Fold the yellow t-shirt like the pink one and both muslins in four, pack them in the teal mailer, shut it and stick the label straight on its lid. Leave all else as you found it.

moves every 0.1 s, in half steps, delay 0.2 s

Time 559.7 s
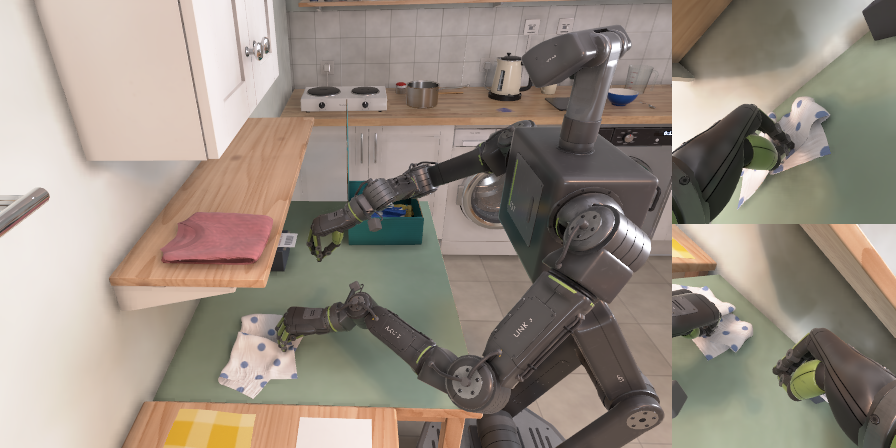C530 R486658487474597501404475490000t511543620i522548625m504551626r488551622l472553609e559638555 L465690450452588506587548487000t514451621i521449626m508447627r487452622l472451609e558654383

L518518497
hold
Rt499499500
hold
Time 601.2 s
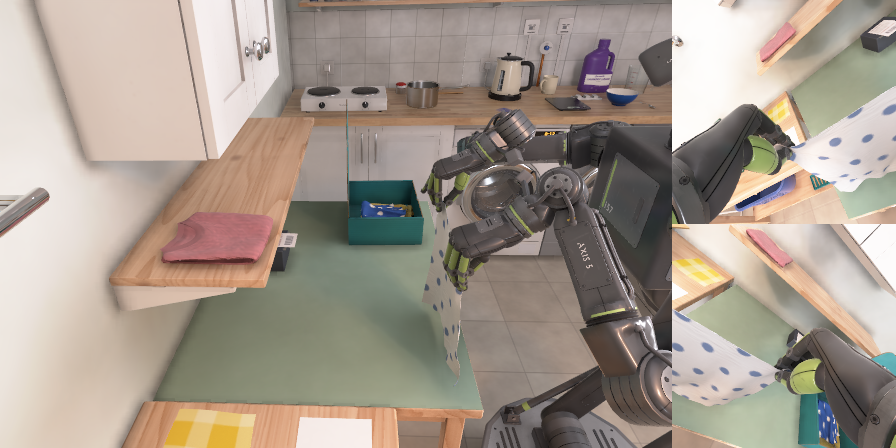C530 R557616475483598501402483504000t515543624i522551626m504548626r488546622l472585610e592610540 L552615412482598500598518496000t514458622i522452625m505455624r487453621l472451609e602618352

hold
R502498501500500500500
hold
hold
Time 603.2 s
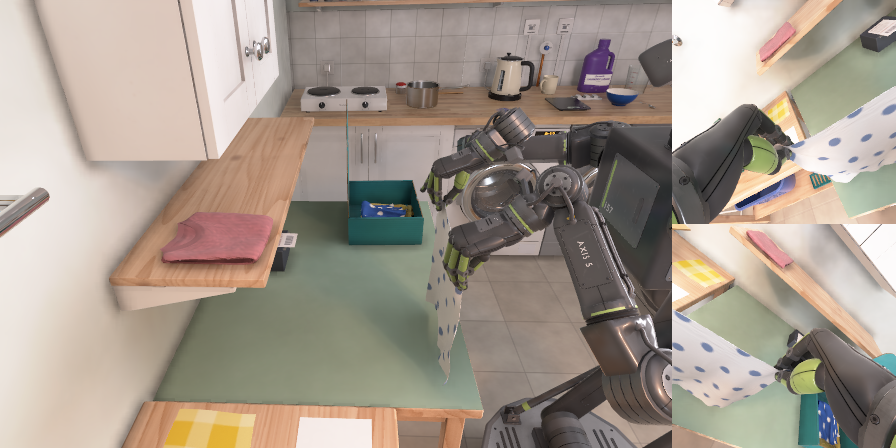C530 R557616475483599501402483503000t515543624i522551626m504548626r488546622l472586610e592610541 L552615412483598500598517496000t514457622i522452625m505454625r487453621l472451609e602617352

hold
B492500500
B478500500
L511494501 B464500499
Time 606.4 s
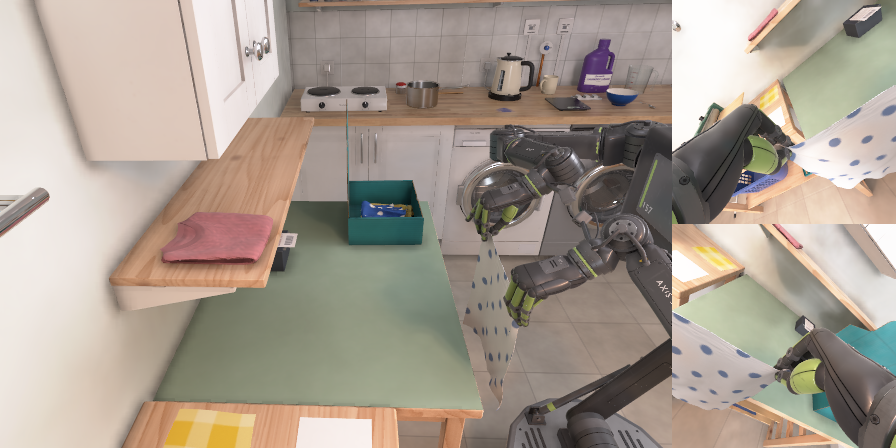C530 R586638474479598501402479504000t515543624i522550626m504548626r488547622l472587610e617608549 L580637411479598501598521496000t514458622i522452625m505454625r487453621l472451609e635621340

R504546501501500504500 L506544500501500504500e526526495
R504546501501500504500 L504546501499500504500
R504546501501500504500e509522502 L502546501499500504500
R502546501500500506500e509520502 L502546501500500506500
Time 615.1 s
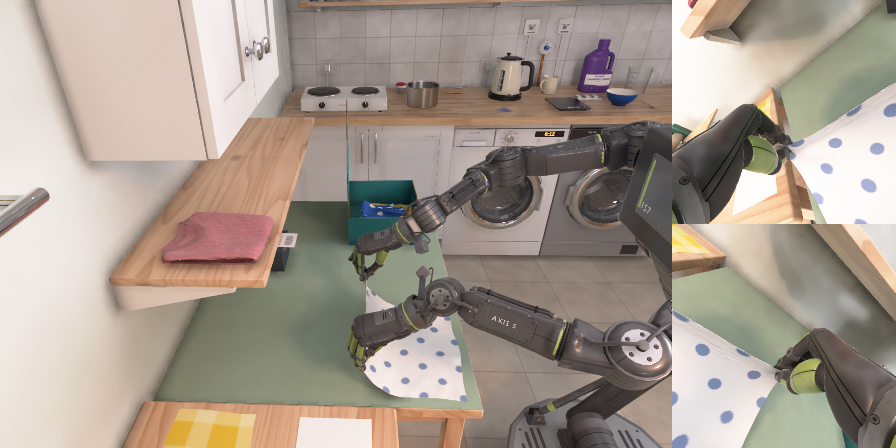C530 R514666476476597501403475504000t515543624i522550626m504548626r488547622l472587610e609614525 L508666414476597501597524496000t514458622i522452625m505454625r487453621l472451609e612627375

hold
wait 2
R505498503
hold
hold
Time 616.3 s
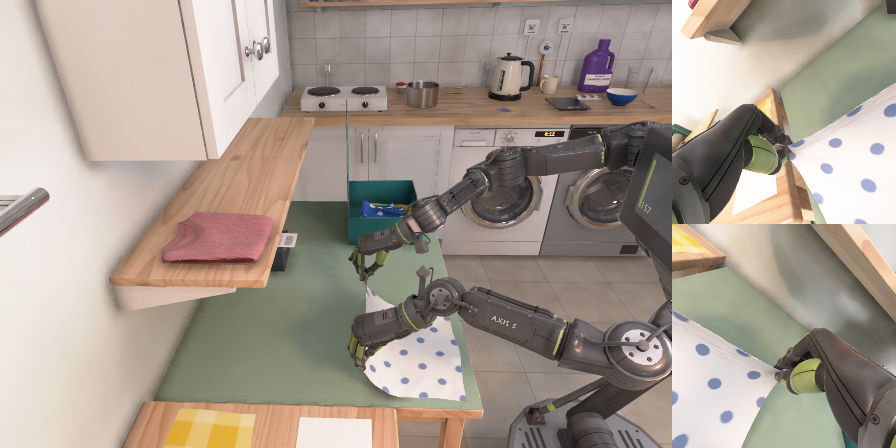C530 R515666477475597501403475504000t515543624i522550626m504548626r488547622l472587610e609614526 L509665414476597501597524496000t514458622i522452625m505454625r487453621l472451609e612627374

R535492501 L537492498499500504500
R534490501501500504500 L535492499500500506500
R533494499500500506500 L535496501502500506500
R535498499500500506500 L535496499502500506500
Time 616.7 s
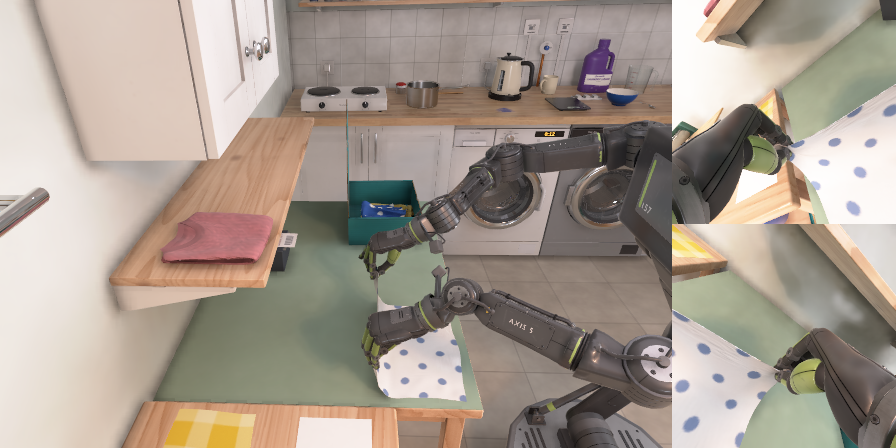C530 R522665476472596501404472504000t515543624i522550626m504547626r488547622l472587610e611614532 L516664414472596501596528496000t514458622i522452625m505454625r487453621l472451609e616629367

R537500500500500506500 L537500498500500506500
R537502498500500508500 L537502500500500508500
R535504501502500508500 L537504500500500508500
R535504499502500506500 L535504501500500506500
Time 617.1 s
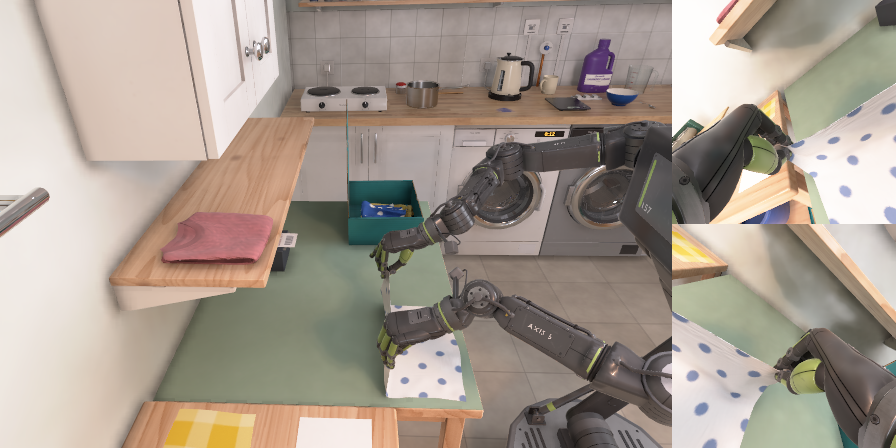C530 R529664476467595501406467504000t515543624i522550626m505547626r488547622l472587610e613616538 L523664413467594501594533496000t514458622i522452625m505454625r487453621l472451609e621632361

R535502499500500506500 L535502499500500506500
R535504501500500508500e508506514 L535502501502500508500
R535508501500500508500e510510514 L535506501502500508500
R533510499500500508500e511516511 L533512499500500508500
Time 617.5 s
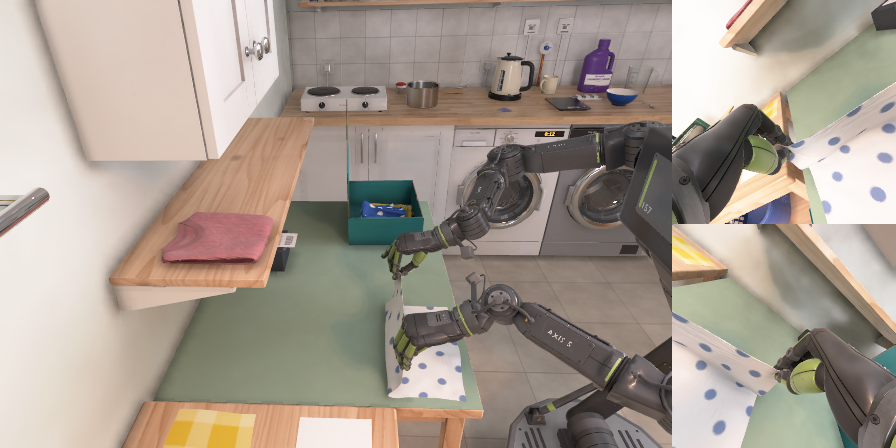C530 R536665476462593502407462504000t515543624i522550626m505547626r488547622l472587610e616619541 L530665413462592501592538496000t514458622i522452625m505454625r487453621l472451609e627635357

R531514498500500508500e510518506 L531514500500500508500
R531516498502500508500 L531516500500500506500
R531516500502500508500 L531516500500500506500
R531518500500500506500 L531516500500500508500
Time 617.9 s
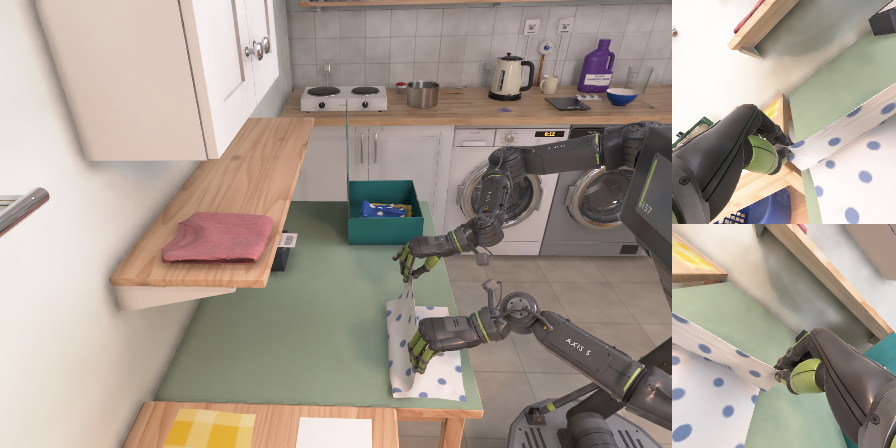C530 R543668475457590502410457504000t515543624i522550626m505547626r488547622l472587610e618622544 L537667413456590502590544497000t514458622i522452625m505454625r487453621l472451609e632638353

R531516500500500508500 L531516500500500508500e524510489
R529518500500500508500 L531516500500500508500
R527520501500500508500 L529520500500500508500
R527524501500498508500 L527522501500500508500
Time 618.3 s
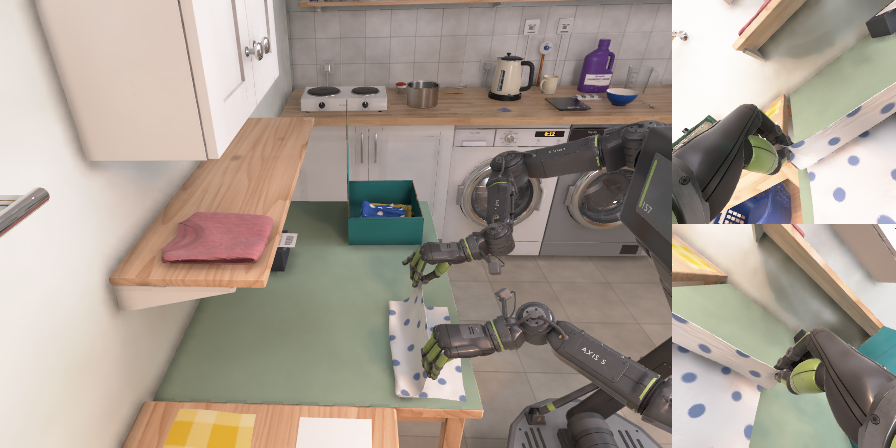C530 R549672475452587502413452503000t515543624i522550626m505547626r488547622l472587610e620626545 L543671413451587502587549497000t513458622i522452625m505454625r487453621l472451609e638641351

R525524500500500508500 L525522500500500508500
R525524500502500508500 L525524500500500508500
R525524500502500508500 L525524500500500508500
R525524500500500508500e508516498 L525522501500502508500
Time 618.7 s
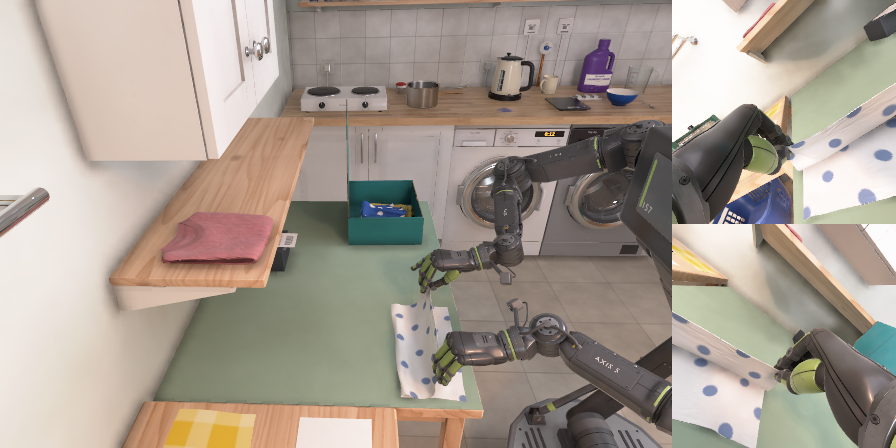C530 R554677475446584502416446503000t515543624i522550626m505547625r488547622l472587610e623631546 L549676412446584502584554497000t513458622i522452625m505454625r487453621l472451609e644645350

R519518501500500506500 L519516501500500506500
R511506501 L511508501
R504500501
hold
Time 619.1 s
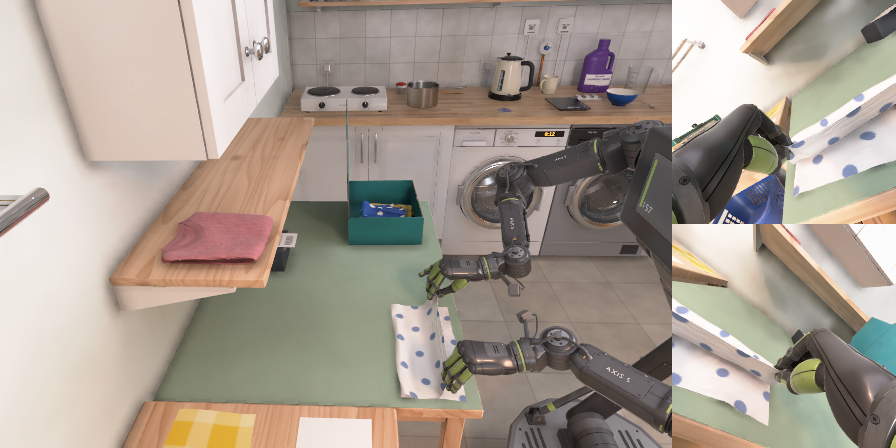C530 R559682475442581502419442503000t515543624i522550626m505547625r488547622l472587610e625635545 L553681412442581502581558497000t513458622i522452625m505454625r487453621l472451609e649648350

hold
hold
R510500499501500502500 L508500500501502502500
R518502499499500504500 L514502498501502504500
R522504498499500504500 L516502498501500504500
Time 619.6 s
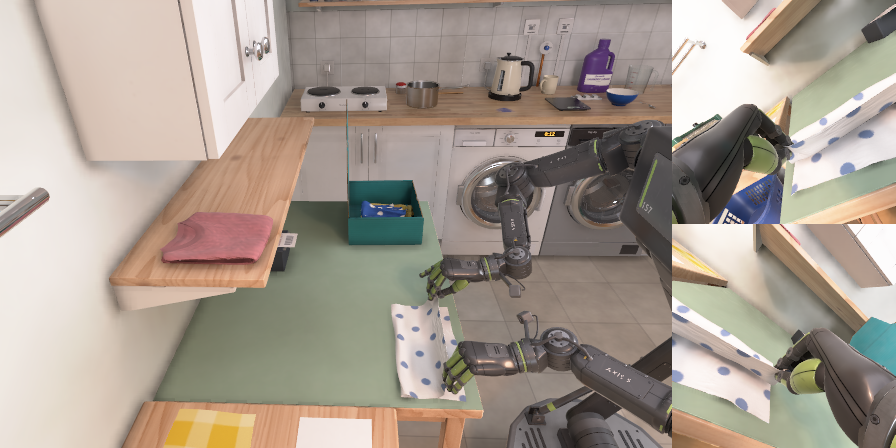C530 R559682475442581502419442503000t515543624i522550626m505547625r488547622l472587610e625635545 L553681412442581502581558497000t513458622i522452625m505454625r487453621l472451609e649649350

R520502499501500504500 L516502500499500504500
R520502499501500504500 L516502500499500504500
R520504499500500506500 L516504500501500504500
R520506499 L516504498501500504500
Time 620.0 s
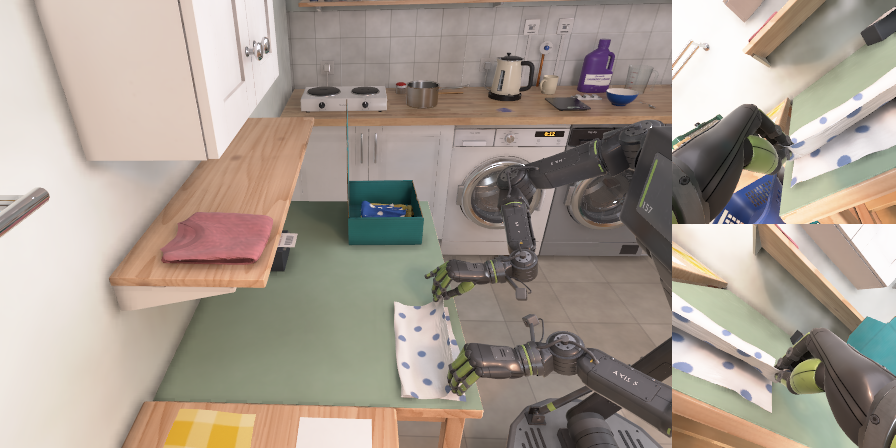C530 R563683474440580502420440503000t515543624i522550626m505547625r488547622l472587610e627637545 L556682412439580502579561497000t513458622i522452625m505454625r487453621l472451609e652649349

R518506499499500504500 L514506498500502506500
R514512498500500506500 L510512499500500506500e508504500
R510516499502500506500 L508516500500500506500
R506518500502500506500e502508491 L507516502500500506500
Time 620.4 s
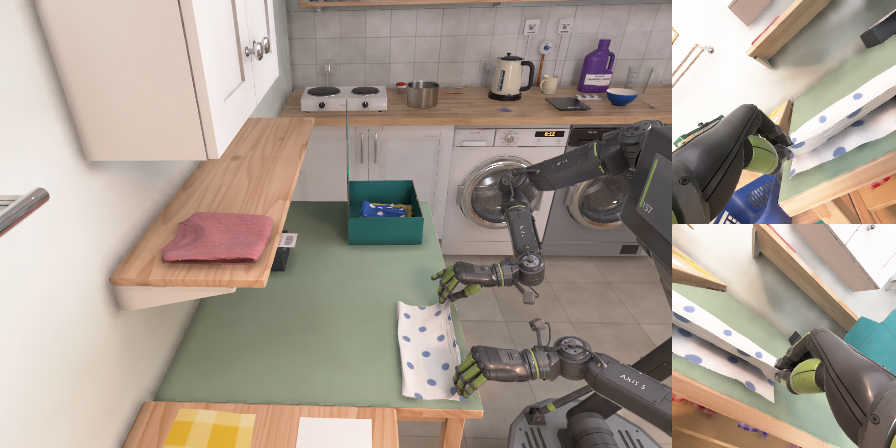C530 R566684474437578502422437503000t515543624i522550626m505547625r488547622l472587610e629639545 L559684411437577503577563496000t513458622i522452625m505454625r487453621l472451609e655650348

R504516501500500506500e502508491 L507516502502500506500
R504510501e501506496 L504508501501500504500
R502502501501500502500
R502498501
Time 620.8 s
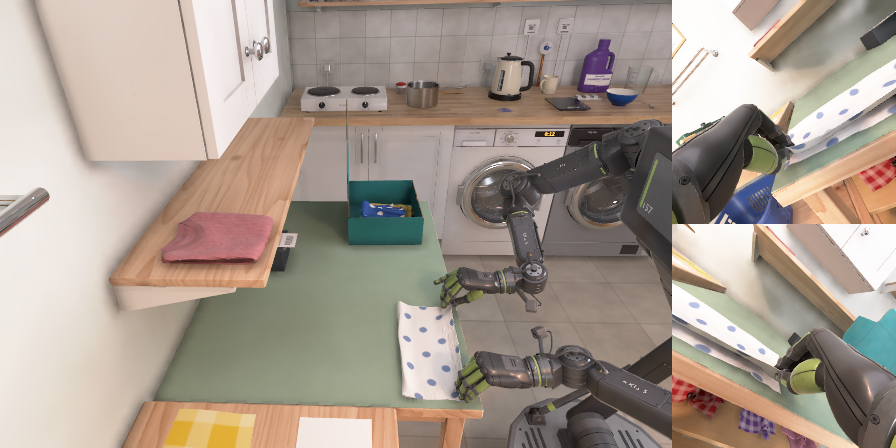C530 R568688474434575502425434503000t515543624i522550626m505547625r488547622l472587610e629642543 L560687411433575503575567497000t513458622i522452625m505454625r487453621l472451609e657652350

hold
Rt506536479i497479490 Lt506470484
R501496502t504525487i498486493m500496496r499504500l499500500 Lt505479490i498511495m500503497r500495501l499496500
Rt502503497i500503499m499510500r499511501l501488501 Lt502499499i500496499m499493499r500489501l499490501
R501494502t501486501i500513501m500513501r498520502l502485500 L501496502t501513502i500486500m499483500r500485501l500484500
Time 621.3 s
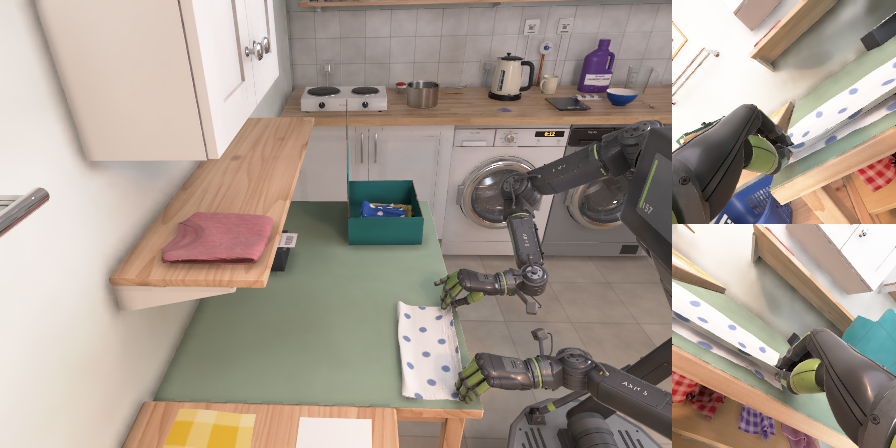C530 R568689474433574503426433503000t515543624i522550626m505547625r488547622l472587610e629642543 L560688411433574503574567497000t513458622i522452625m505454625r487453621l472451609e658652350

Rt501482501i501514500m499518502r500515500l502487498 Lt501517503i498486500r501490499l500487500
Rt500484501i500512499m500513500 Lt501516503i498485500m500486501r500492499l501494499
R502496501t500494500i500505499m500506499r501503499l499500499 L502496501t500506501i499493501m500494501r500495500l501496500
Ri500501500l499500500 Lt500505500i500498500m500498500
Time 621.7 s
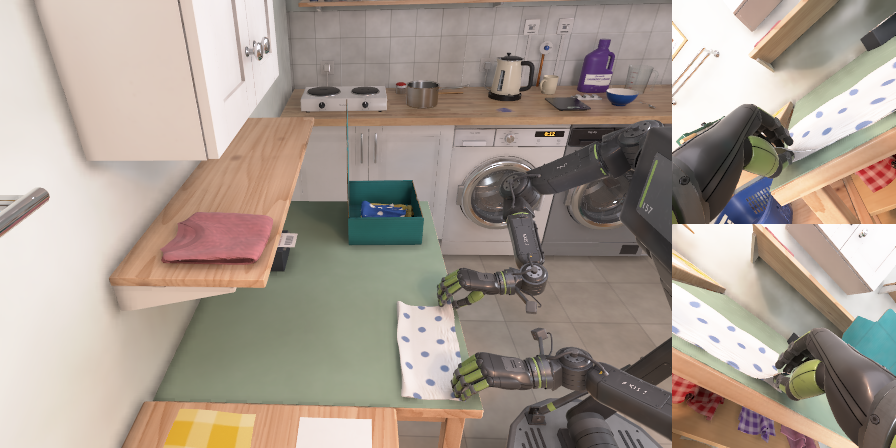C530 R568688474433574503426433503013t515533624i521561626m504560626r486564623l473570611e629642544 L560688411433574503574567497012t515467624i522440625m504439625r488439622l472436610e657652350

R500496500m500499500 L502498499t500505500
R500496500t500501500 Lt500505501
Lt500505501
R502496501 L502498501
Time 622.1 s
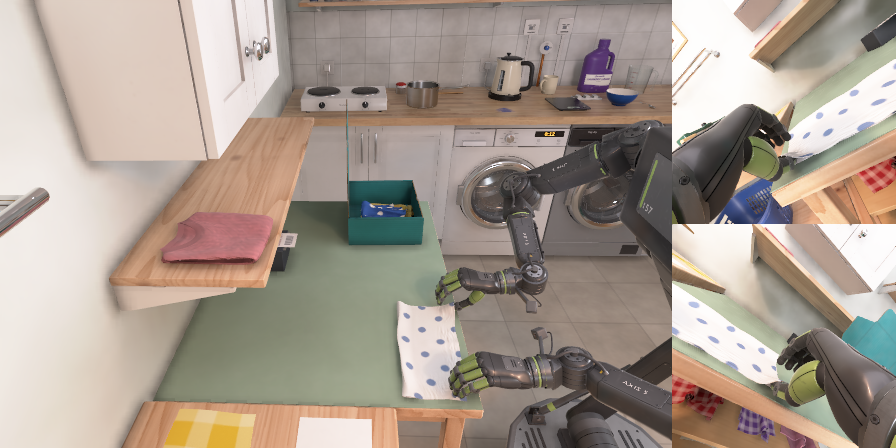C530 R568688474433574503426433503025t515527624i521566625m504566625r487567622l472569610e629642544 L560687411433574503574567497022t515471624i521434625m504434625r488434622l473432610e657652350

Lt500505501
hold
hold
R510498499 L511498501498498501500
R518498499 L519498501
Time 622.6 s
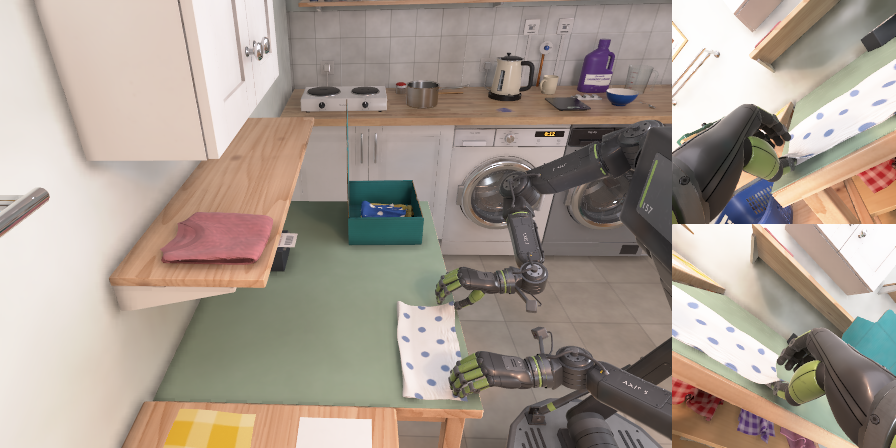C530 R568688474433574503426433503023t515528624i521566625m504566625r487567622l472569610e629642544 L560687411433574503574567497023t515472624i521434625m504434625r488434622l473432610e657652349

R523496500 L523498500
R523496500500502500500 L523498500
R522496498 L521498501t499504501
R520496499 L521496501499500498500
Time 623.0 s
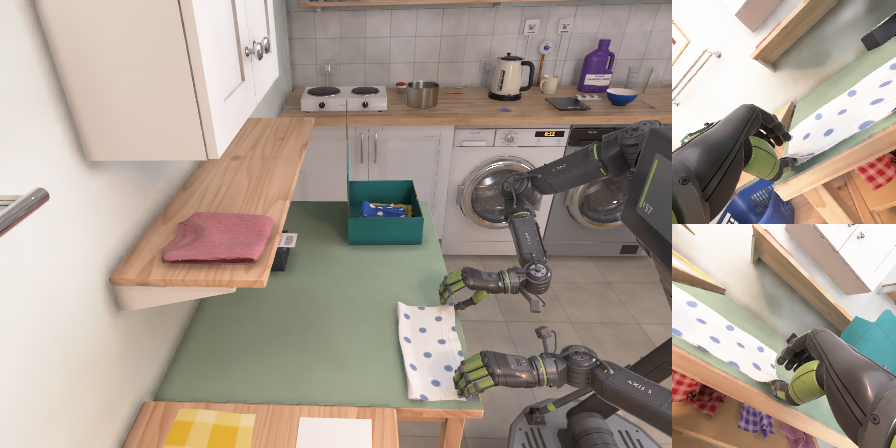C530 R571687474433574503426433503023t515528624i521566625m504566625r487567622l472569610e630642544 L563687411433574502574567497023t515472624i521434625m504434625r488434622l473432610e659652349

R516492500499500496500 L516492500501500496500
R515486500500500492500 L513486501500500492500
R510480499499500488500e491484506 L510480499499500490500t500501500
R506480500498500486500e489480507 L508478500499500488500t500497499
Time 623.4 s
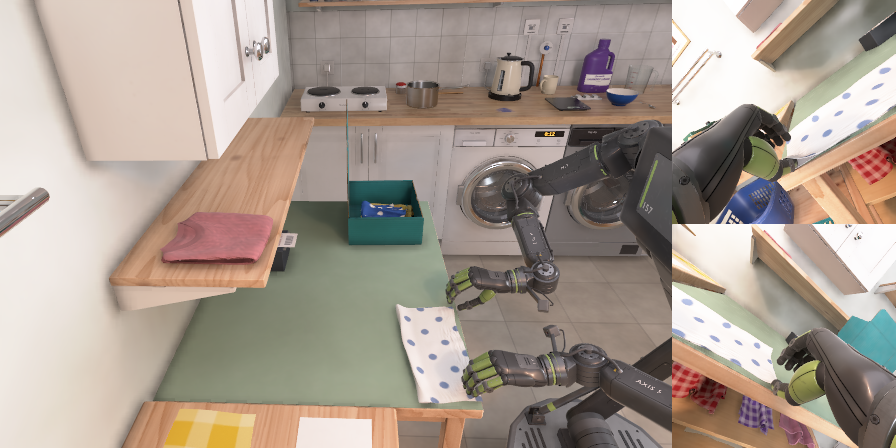C530 R575687473434575503425434504023t515528624i521566625m504566625r487567622l472569610e631643545 L567686411434575502575566497026t515475625i521434625m504434625r488434622l473432610e661651347

R506478500498500486500 L506476500499498488500
R508480500499500488500 L509478502499500488500
R504486501 L506486500500500492500t500499500
R502494501 Lt500499500
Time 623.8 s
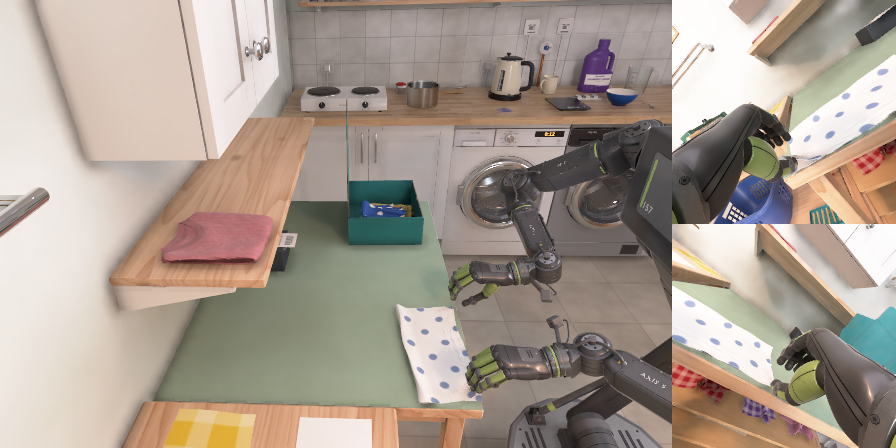C530 R576683473442581502419442504023t515528624i521566625m504566625r487567622l472569610e630640546 L569683411441581502581559497024t515474624i521434625m504434625r488434622l473432610e659648345

R502498501500500500500
hold
L502498501
L509502502499500496500
L513508501500502492500
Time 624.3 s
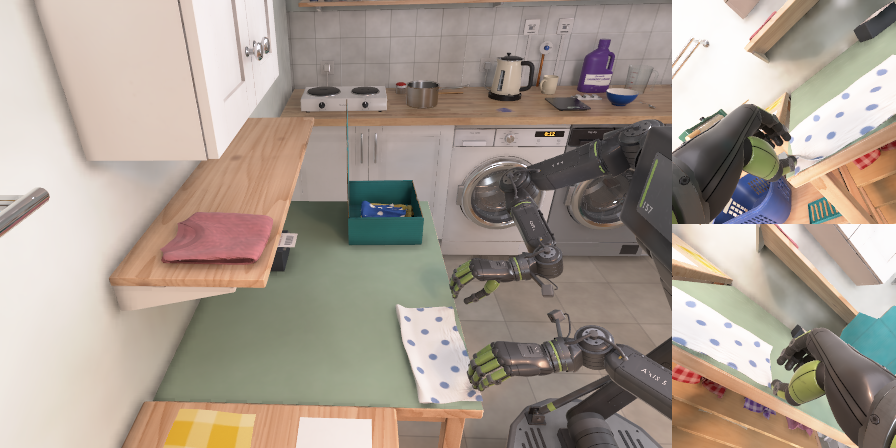C530 R577682473444583503417444504023t515528624i521566625m504566625r487567622l472569610e630639547 L570681411444583502583556497023t515472624i521434625m504434625r488434622l473432610e658647344

L515510500499502490500
L516510500499500490500
L518506499500500492500
L519502501500500492500
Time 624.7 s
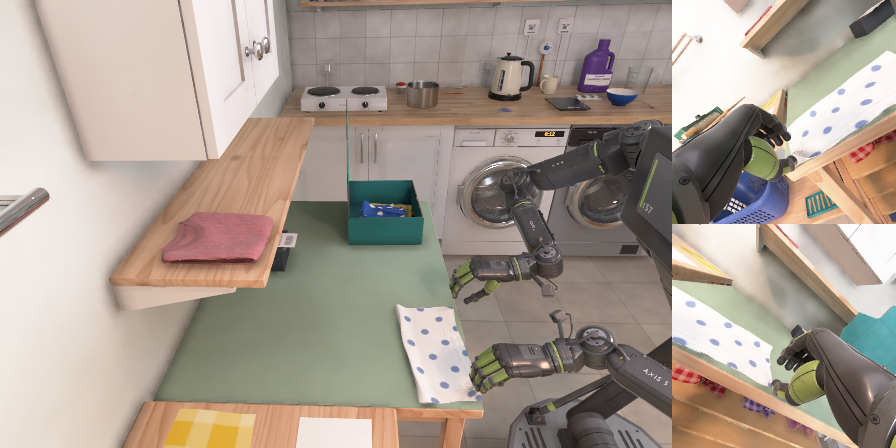C530 R577682473444583502417444504023t515528624i521566625m504566625r487567622l472569610e630639547 L572683411448586502586552496023t515472624i521434625m504434625r488434622l473432610e658646344

L521498501500500492500
L519498501500500492500
L513500501
L504498501499500498500
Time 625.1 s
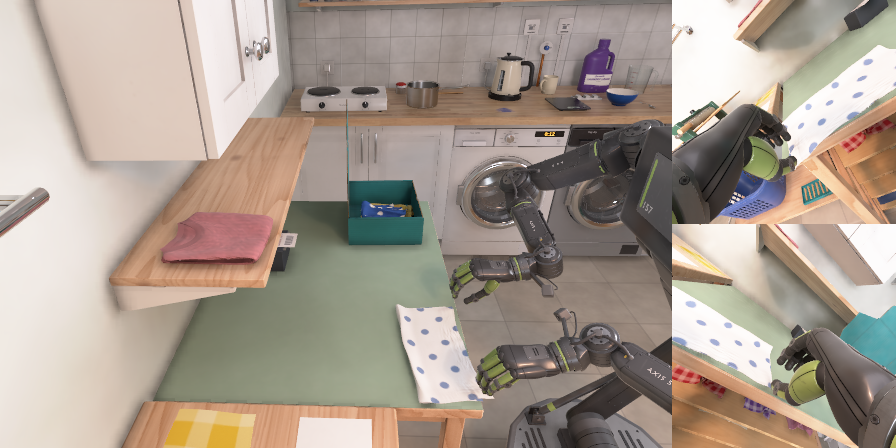C530 R577682473444583502417444504023t515528624i521566625m504566625r487567622l472569610e630639547 L576684411454589502589546496023t515472624i521434625m504434625r488434622l473432610e659645343

hold
hold
R498488501500488492500t500504500i500495500m500496500r500495500l500494500 L501488502499496498500t500495500i500504500m500504500r500506500l500505500
R496480501502476485500 L499478504500492494500e481500505
